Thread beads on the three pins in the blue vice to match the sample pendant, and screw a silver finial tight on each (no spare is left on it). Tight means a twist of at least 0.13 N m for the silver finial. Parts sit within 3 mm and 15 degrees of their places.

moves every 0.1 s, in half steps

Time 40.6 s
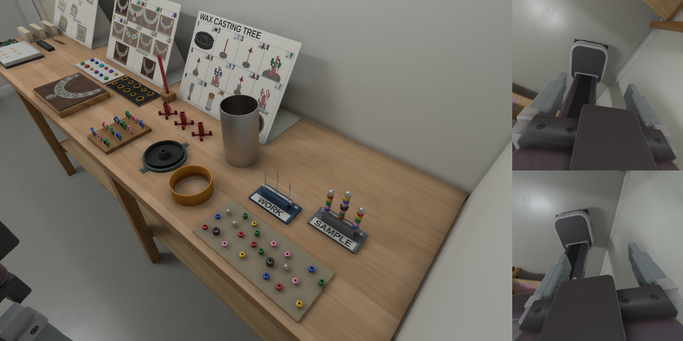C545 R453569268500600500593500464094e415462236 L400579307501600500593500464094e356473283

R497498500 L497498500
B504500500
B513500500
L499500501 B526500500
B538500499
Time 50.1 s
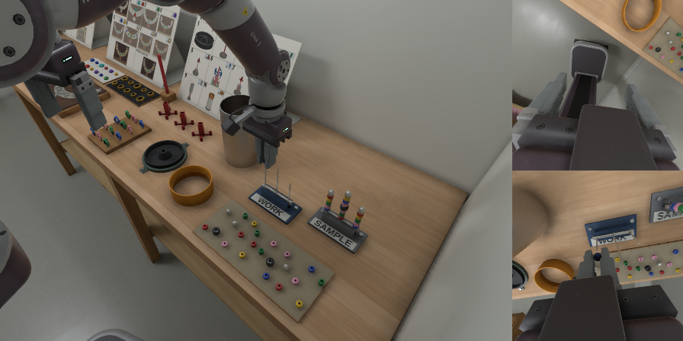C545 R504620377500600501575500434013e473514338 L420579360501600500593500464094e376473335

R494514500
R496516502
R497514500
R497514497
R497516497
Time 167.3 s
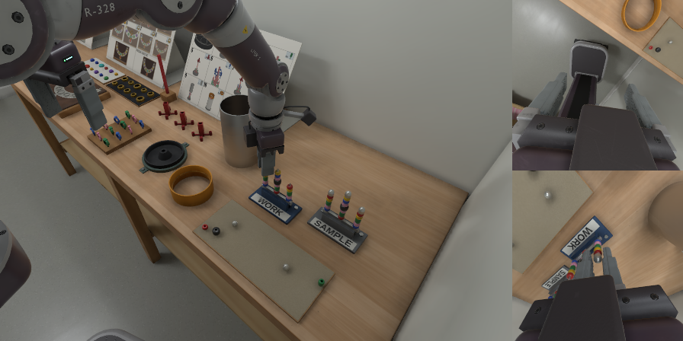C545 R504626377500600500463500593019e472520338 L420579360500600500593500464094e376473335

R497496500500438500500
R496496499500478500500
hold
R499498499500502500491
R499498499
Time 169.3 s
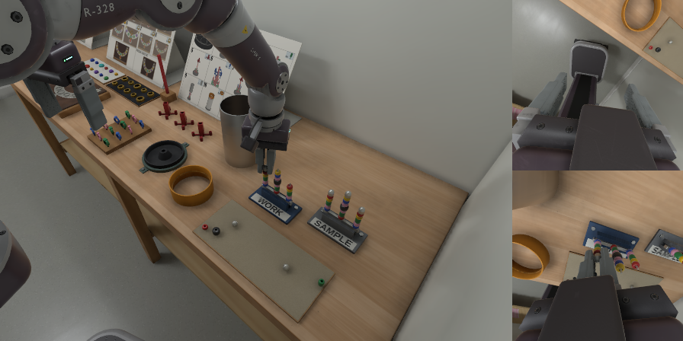C545 R504626377500600500596500471012e472520338 L420579360500600500593500464094e376473335

R497498500501608499500
R497498500501608499500
R497498500500610500500
R497498500500608500500
R497498500501608499500
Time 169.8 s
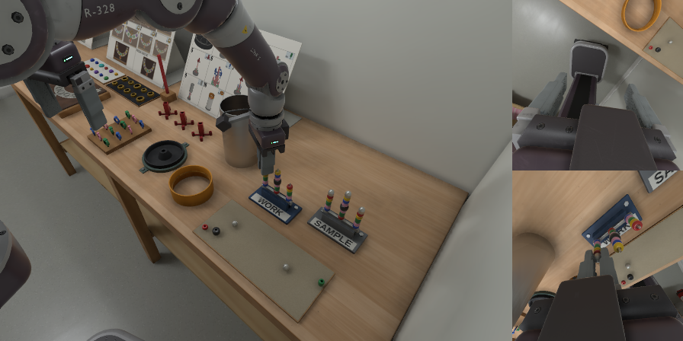C545 R504626377500600499523499403012e472520338 L420579360500600500593500464094e376473335

R497498500501608499500
R497498500503608500500
R497498500503610500500
R499498499501610499500
R499498499500608500500
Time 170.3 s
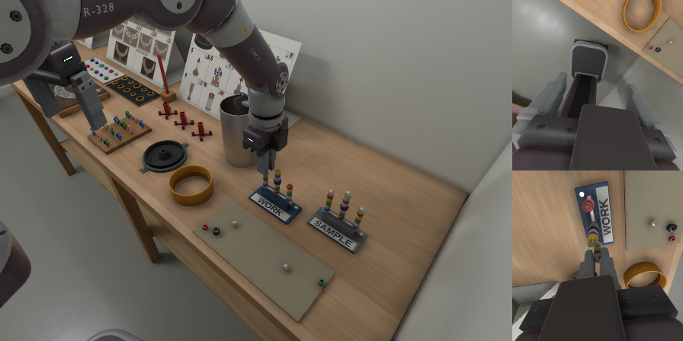C545 R504626377500600500428500431012e472520338 L420579360501600500593500464094e376473335

R497498500500608500500
R497498500501608499500
R497498500501608499500
R497498500501608499500
R499498499501600499507
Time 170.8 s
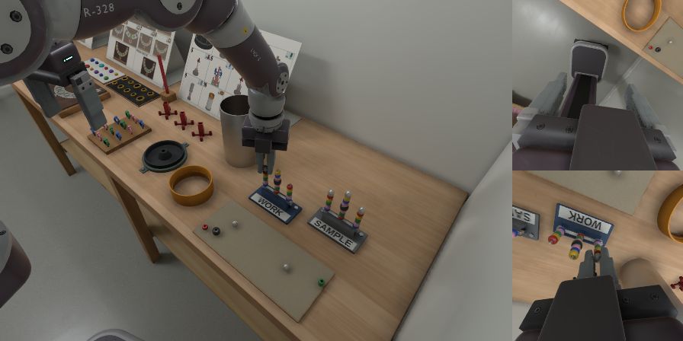C545 R504626377500600500404500527014e472520338 L420579360500600500593500464094e376473335

R499498499500560500500
R497498500500522500500
hold
hold
hold
R497496497500452500500
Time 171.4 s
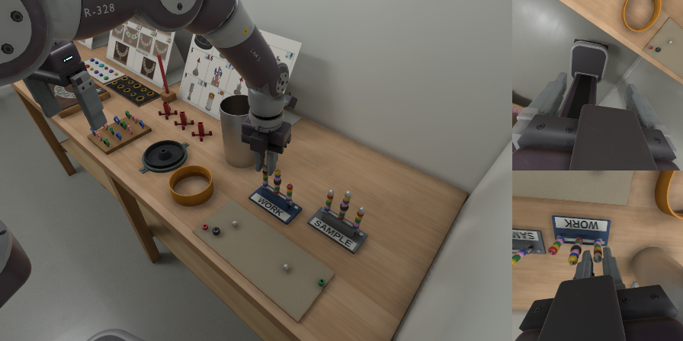C545 R504626378500600500410500544019e472520338 L420579360500600500593500464094e376473335

R499496499500406500500
R499498499500392500500
R499498499500392500500
R496498499500392500500
R496496499500392500500
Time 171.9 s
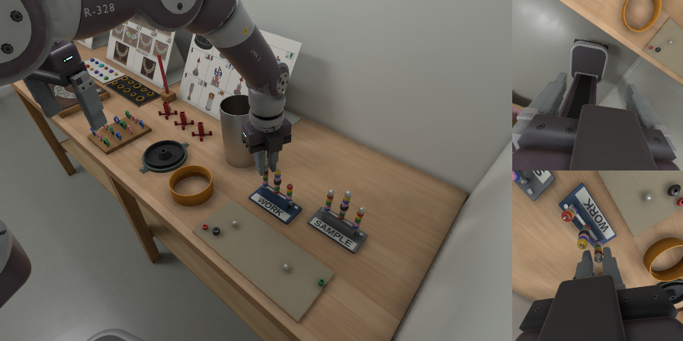C545 R504626378500600500413500450019e472520338 L420579360500600500593500464094e376473335

R499496499500392500500
R499496499500392500500
R499498499500392500500
R497498500500390500500
R497498500500390500500
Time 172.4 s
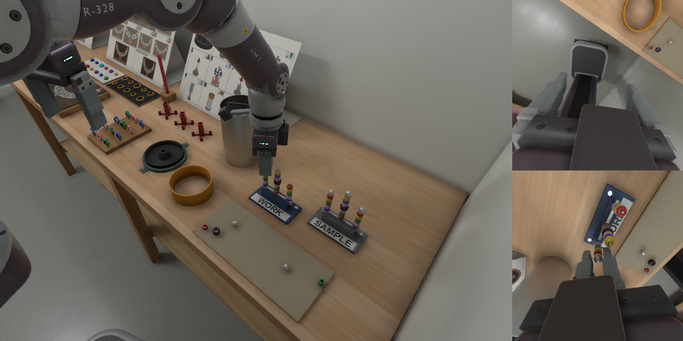C545 R504626378500600500500500400019e472520338 L420579360500600500593500464094e376473335

R496498499499392499500
R497498497499392499500
R499496499500392500500
R499496499499392501500
R499498499499392501500
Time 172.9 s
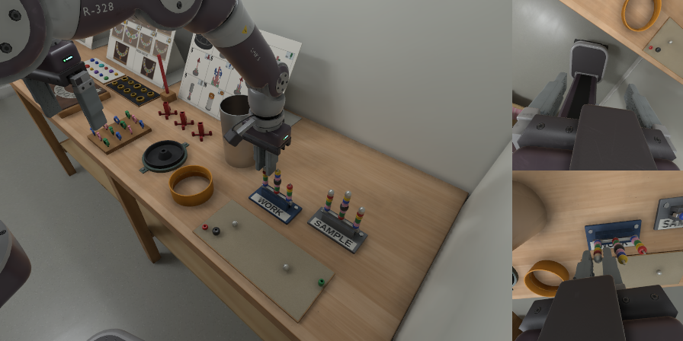C545 R504626378500600500586500449019e472520338 L420579360501600500593500464094e376473335

R497498500500390500500
R496498499500390500500
R497498497499392499500
R497498497500392500500
R497498497500390500500
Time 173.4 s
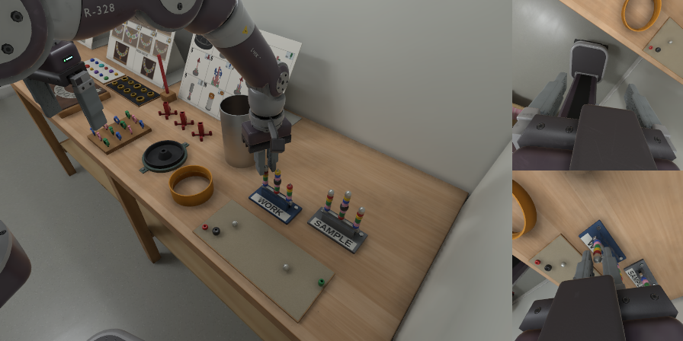C545 R504626378500600500588500548019e472520338 L420579360501600500593500464094e376473335

R499496499500392500500
R497496500500392500500
R497498500500392500500
R496498499500392500500
R497498497500392500500
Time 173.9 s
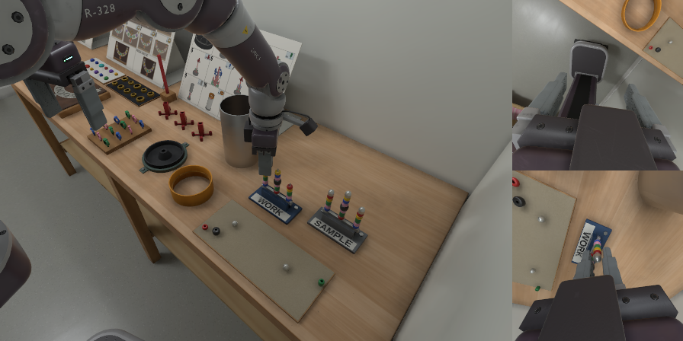C545 R504626378500600500503500600019e472520338 L420579360500600500593500464094e376473335

R497498497500390500500
R499498499500400500500
R499496499501438499500
hold
R497498500500498500500
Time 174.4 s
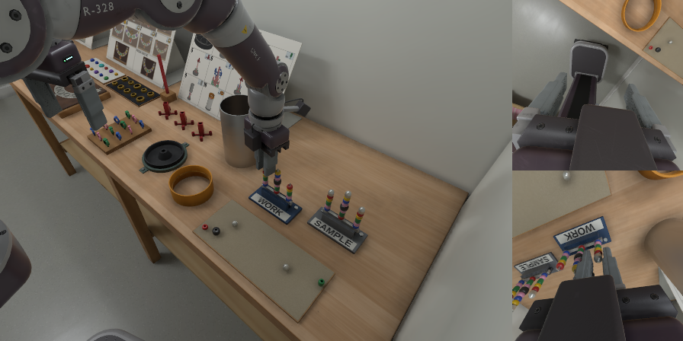C545 R504626377500600500438500578019e472520338 L420579360500600500593500464094e376473335

R497498500500500500491
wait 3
R496496499500500500497
hold
hold
R496496499500546500500
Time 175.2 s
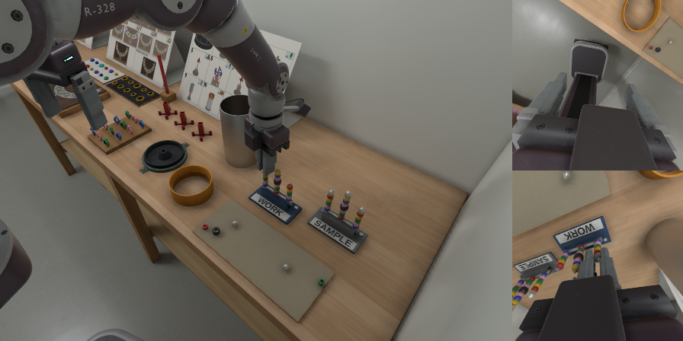C545 R504626378500600500438500578012e472520338 L421579360500600500593500464094e376473335

R496496499500592500500
R496498499500608500500
R497498500501610499500
R497498500501612499500
R497498500500610500500
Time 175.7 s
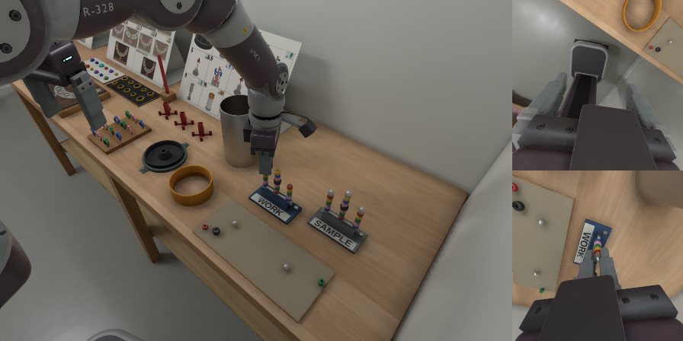C545 R504626377500600500529500596012e472520338 L420579359501600500593500464094e376473335

R497498500500610500500
R497498500500610500500
R497498500501610499500
R497498500501610499500
R497496500501610501500
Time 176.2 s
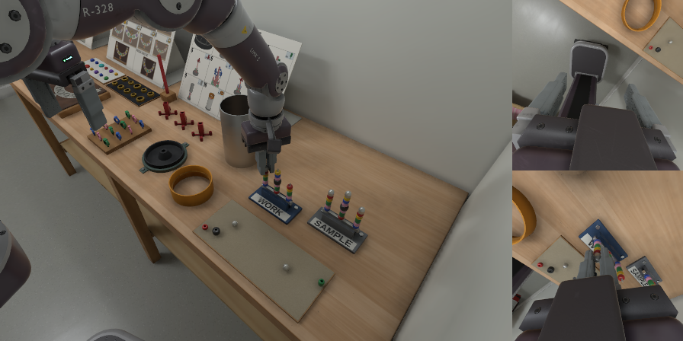C545 R504626377501600500597500523012e472520338 L420579360500600500593500464094e376473335

R497498500501610501500
R497498500501610499500
R497496500501608499500
R499496501501608499500
R499498501500608500500
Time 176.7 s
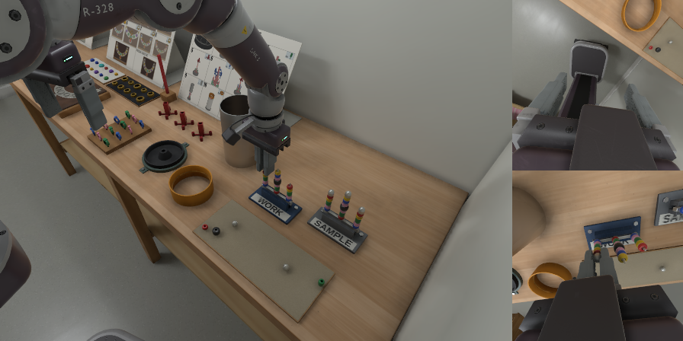C545 R504626377500600500569500428012e472520338 L420579360500600500593500464094e376473335

R499496501503610500500
R499496501501608499500
R499498499501608499500
R499498499501610499500
R499498499501608499500
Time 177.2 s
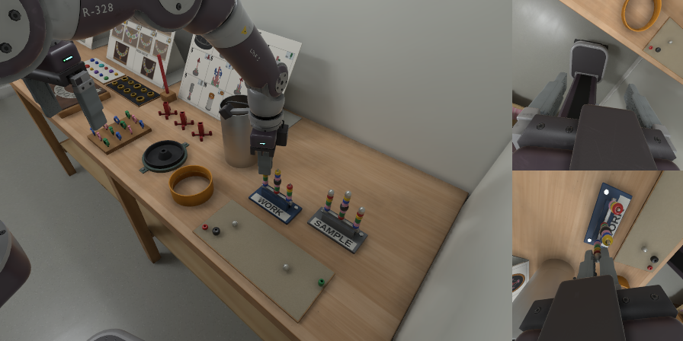C545 R504626377500600500472500404012e472520338 L420579360501600500593500464094e376473335

R499498499501608499500
R499498499501608499500
R499498499501608499500
R499498499501610499500
R499498499501610499500
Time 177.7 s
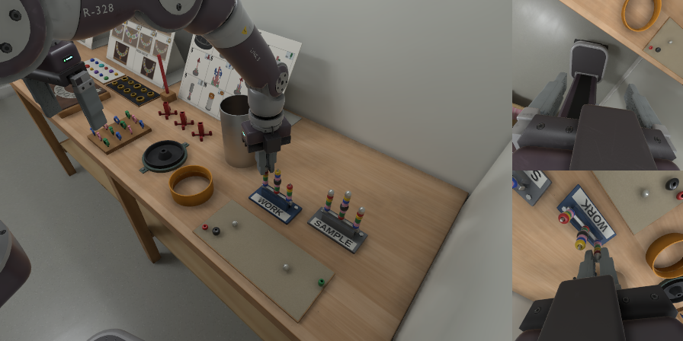C545 R504626378500600500403500476012e472520338 L420579360501600500593500464094e376473335

R499496499501608499500
R499496499501602499507
R499496499500562500500
R496498499500520500500
hold
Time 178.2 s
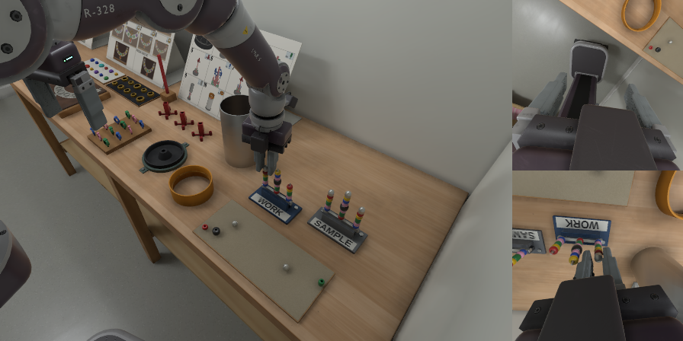C545 R504626377500600500410500544019e472521338 L421579360500600500593500464094e376473335

hold
hold
R499498499500454500500
R499496499500408500500
R497496497500390500500
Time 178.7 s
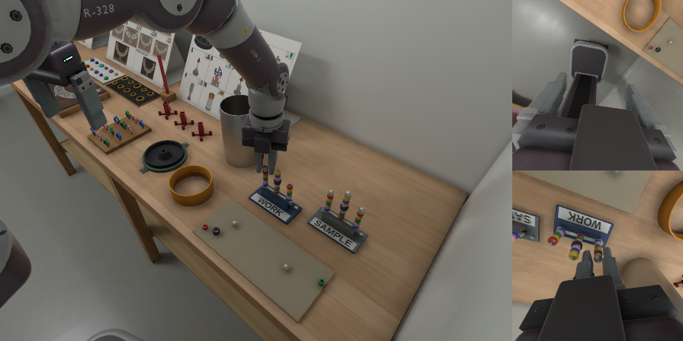C545 R504626378500600500401500511019e472520338 L420579360500600500593500464094e376473335

R497498497500390500500
R497498500500390500500
R497496500500392500500
R499496499500392500500
R497498497500392500500
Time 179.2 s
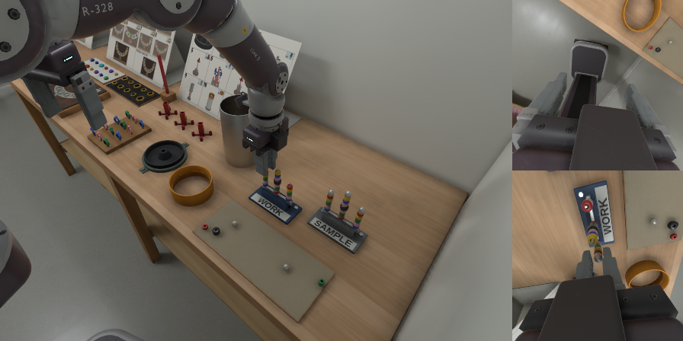C545 R504626378500600500433500426019e472520338 L420579360500600500593500464094e376473335

R497498497499392501500
R497498500499392501500
R497498500500392500500
R499496499500392500500
R497496497500390500500
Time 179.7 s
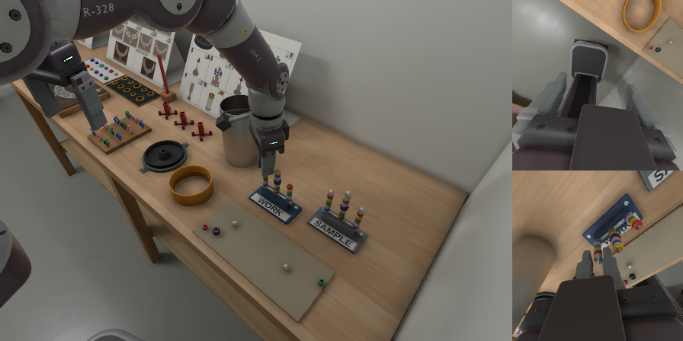C545 R504626378500600500540500408019e472520338 L420579360500600500593500464094e376473335

R496498499500392500500
R497498500500392500500
R499498499499392499500
R499498499499390499500
R496496499500392500500
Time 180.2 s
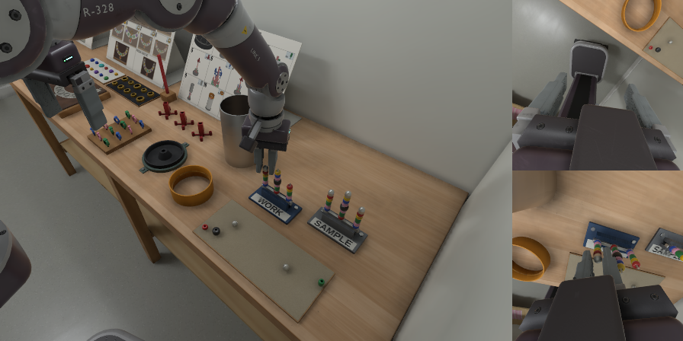C545 R504626378500600500598500478019e472520338 L420579360500600500593500464094e376473335

R497496497500392500500
R499498499500392500500
R499498499500392500500
R499498499500390500500
R497498500500390500500
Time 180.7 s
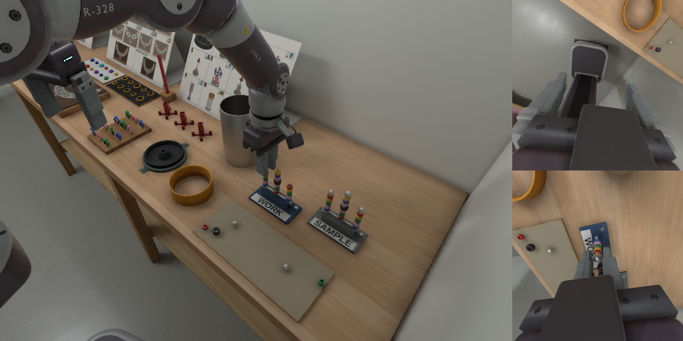C545 R504626377500600500560500580019e472520338 L420579360500600500593500464094e376473335

R496496499500392500500
R496496499499392499500
R499498499500392500500
R499498499500390500500
R499498499500398500500
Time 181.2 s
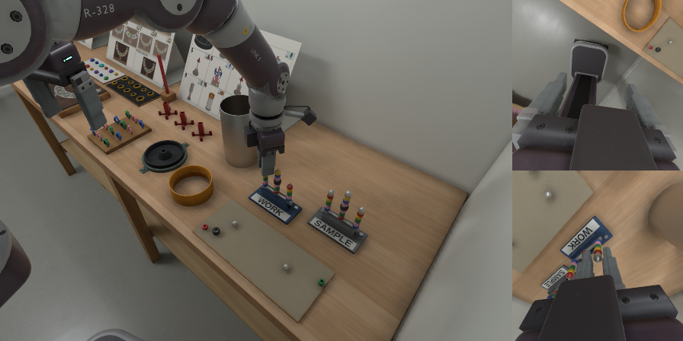C545 R504626378500600500462500592019e472520338 L420579360501600500593500464094e376473335

R496498499500438500500
R497496497501480499500
R499496499
R499498499500502500481
R497498500
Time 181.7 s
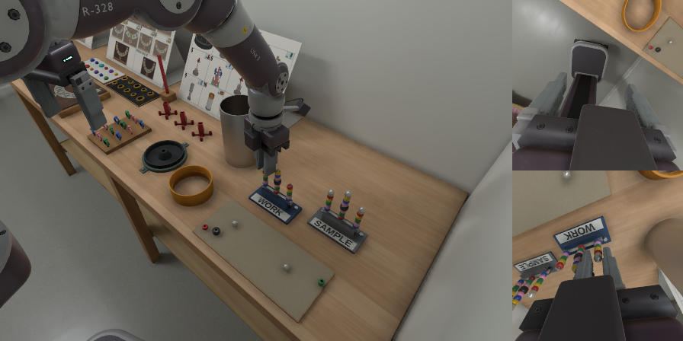C545 R504626377500600500438500578012e472520338 L420579360501600500593500464094e376473335

R497498500500500500500
hold
hold
hold
R497498500500546500500
R497498500500592500500
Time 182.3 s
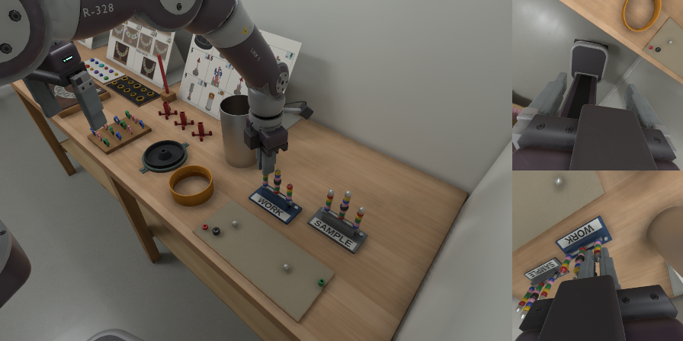C545 R504626377500600500449500586011e472520338 L420579360500600500593500464094e376473335

R497498500500608500500
R497498500501610499500
R497498500501610499500
R497498500500608500500
R497498500500608500500
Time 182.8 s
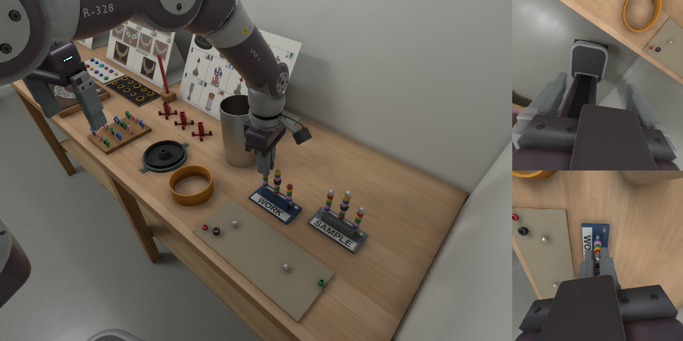C545 R504626377500600500548500588011e472520338 L420579360500600500593500464094e376473335

R497498500501610499500
R497498500501610499500
R497498500501608499500
R497498500501608499500
R497498500501610499500
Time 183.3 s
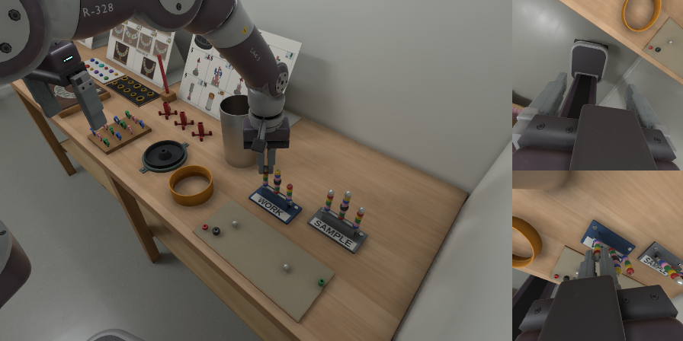C545 R504626377500600500600500502011e472520338 L420579360500600500593500464094e376473335

R497498500501610499500
R497498500503608500500
R497498500503608500500
R497498500500608500500
R497498500500608500500
